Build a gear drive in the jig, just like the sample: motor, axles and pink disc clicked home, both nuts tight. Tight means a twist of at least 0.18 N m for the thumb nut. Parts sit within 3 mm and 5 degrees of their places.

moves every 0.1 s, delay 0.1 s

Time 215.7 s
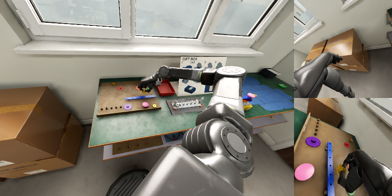C547 R511626384493600499405494530002t518534606i519558607m507544564r491541558l479540552e593553332 L391577254500600500571500429096t515512623i521394624m504394625r487393622l472396602e388543161 E454541

R551484484499506500500
R552485484500506500500
R552485484500506500500r500502499
R552486484499507500500e527513456
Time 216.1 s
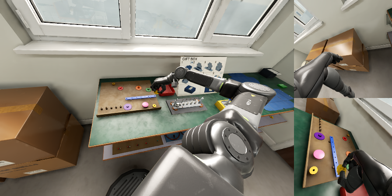C547 R535619376492600500408493539003t518534606i519558607m507545563r490541557l478541551e610558314 L391577255500600500571500429096t515512623i521394624m504394625r487393622l472396602e388543161 E454541

R552485484499507499500e522514456
R551485485500506499500
R552486485500506500500
R550488485499505500500
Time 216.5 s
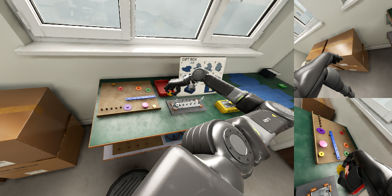C546 R557614370493600500413493548003t518534606i519558607m507545563r490543556l478541551e619564296 L391578255500600500571500429096t515512623i521394624m504394625r487393622l472396602e387544162 E454541

R549491485499505500500
R540500488500504500500e505507473
R529508492500503499500e502509483 Le499504500
R514509496e500506493
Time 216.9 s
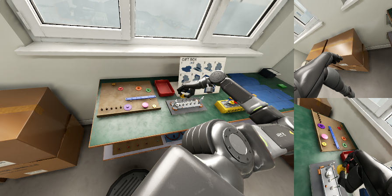C546 R576613365492600501416493554003t518534606i519558607m507545563r490543556l478541551e623567281 L391578255499600500571500429096t515512623i521394624m504394625r487393622l472396602e387544162 E454541

R504506499e500502498
R499502500e500500500
R499500500e500499501
Re500499501
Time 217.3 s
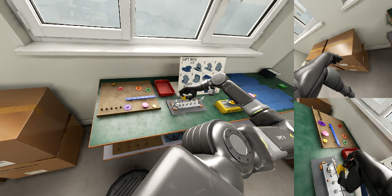C546 R578615364493600500416494554003t518534606i519558608m507545563r490543556l478541551e623568279 L391578255499600500571500429096t515512623i521394624m504394625r487393622l472396602e387544162 E454541

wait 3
R498499500
R497499501
hold
R499500500
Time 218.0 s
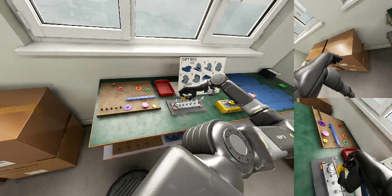C546 R578615364493600500416494554003t518534606i519558608m507545563r490543556l478541551e623568279 L391578255499600500571500429096t515512623i521394624m504394625r487393622l472396602e387544162 E454541

hold
hold
R499500500
R499502499
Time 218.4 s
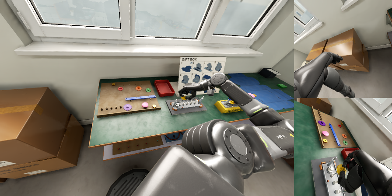C546 R578615364493600500416494554003t518534606i519558608m507545563r490543556l478541551e623568279 L391578255499600500571500429096t515512623i521394624m504394625r487393622l472396602e387544162 E454541

R499504499
R499504499
R499504500
R499504500
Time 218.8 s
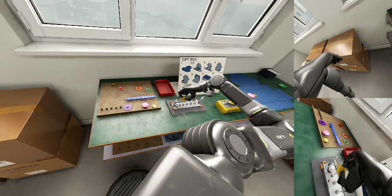C546 R578617364493600500416494554003t518534606i519558608m507545563r490543556l478541551e623568279 L391578255499600500571500429096t515512623i521394624m504394625r487393622l472396602e387544162 E454541

hold
hold
hold
R500511500
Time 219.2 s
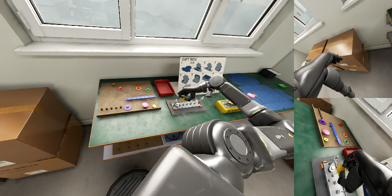C546 R578618364493600500416494554003t518534606i519558608m507545563r490543556l478541551e623569279 L391578255499600500571500429096t515512623i521394624m504394625r487393622l472396602e387544162 E454541

R501523500
R501527500
R500523501
R499516500
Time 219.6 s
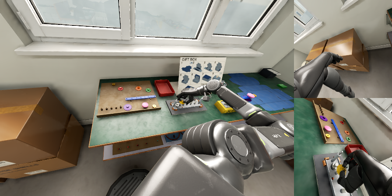C546 R578627364493600500416494554002t518534606i519558608m507545563r490543556l478541551e622570279 L391578255499600500571500429096t515512623i521394624m504394625r487393622l472396602e387544162 E454541

R499509500
R499504499
hold
hold
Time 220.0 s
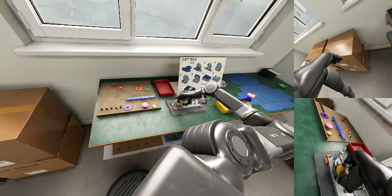C546 R578631364493600500416494554002t518534606i519558608m507545563r490543556l478541551e622572280 L391578255499600500571500429096t515512623i521394624m504394625r487393622l472396602e387544162 E454541

R499499500
Rt501505498i500494498
Rt500502499i500498499
Rt500499500i500501500
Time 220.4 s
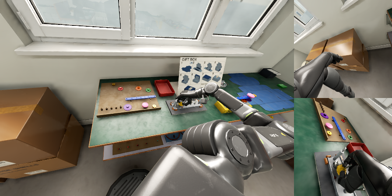C546 R578631364493600500416494554002t518534606i519558608m507545563r490543556l478541551e622572280 L391578255499600500571500429096t515512623i521394624m504394625r487393622l472396602e387544162 E454541

Rt500498500
Rt500497501i500502500
Rt500497501i500502500
Rt500495500i500506500m500500502r500499501l500499501
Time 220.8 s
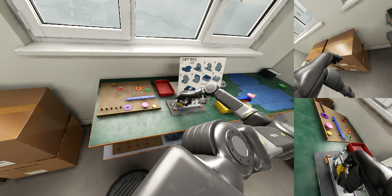C546 R578631364493600500416494554006t518532606i519560608m507545563r490543556l478541551e622572280 L391578255499600500571500429096t515512623i521394624m504394625r487393622l472396602e387544162 E454541

Rt500495500i500505500m500499506r500500503l501498503
Rt500496500i499504500m500498507r500499504l500498505
Rt500499500m500499507r500498507l500499503
R499495500t500501500m500500505l500500502
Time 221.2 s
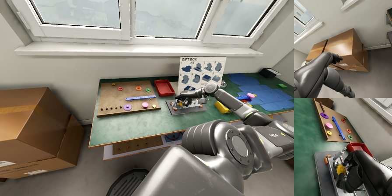C546 R578631364493600500416494554013t518527606i518565608m507543568r490542559l479540554e622572280 L391578255499600500571500429096t515512623i521394624m504394625r487393622l472396602e387544162 E454541

R499476500m500501504r500499504l501500502
R497458501r500500502e503490499
R483456505r500500502l500500502
R466467510l500500502
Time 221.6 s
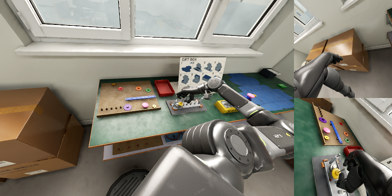C546 R578623364493600500416494554012t518528606i518566608m507544574r490540565l479539557e623570279 L391578255499600500571500429096t515512623i521394624m504394625r487393622l472396602e387544162 E454541

R453485514
R448498517l500500502
R445505518e488493540
R444506518e485493542
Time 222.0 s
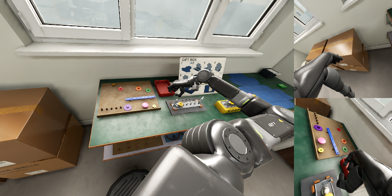C546 R558615371493600500416494554012t518528606i518566608m507544574r490540566l478539559e621564291 L391578255499600500571500429096t515512623i521394624m504394625r487393622l472396602e387545162 E454541

R445506517e482491543
R445506517e478487544
R446507517e473487543
R446507517
